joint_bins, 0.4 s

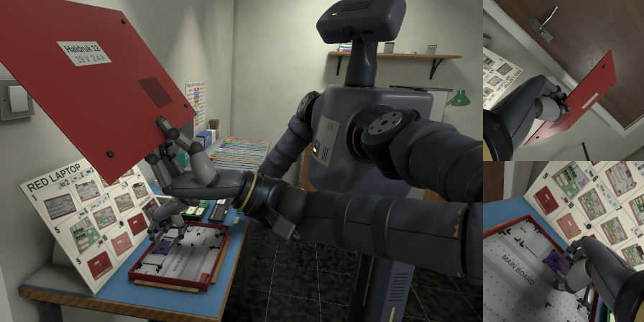R joints 26 13 -41 103 2 -87 43, 537 -66 34, 0 -1 -100, 100 -2 0, 28, tips 19 19 120, 15 81 123, 6 43 74, -10 40 66, -21 39 60. L joints 47 90 -67 139 -55 -55 -60, 482 321 443, 49 -14 86, -86 3 50, 0, tips 15 -41 124, 21 -53 125, 4 -50 125, -11 -47 118, -28 -53 108. Torso joints 708. Base. Camera 416 723 522, -11 -95 -29, -99 10 4

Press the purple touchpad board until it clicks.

129 128 128 126 128 129 128 193 126 115 127 129 141 126 128 128 128 128 128 128 128 128 128 128 127 128 127 129 129 128 0 128 128 128 128 128 128 128 128 128 128 128 128 128 128 128 128 128 128 128
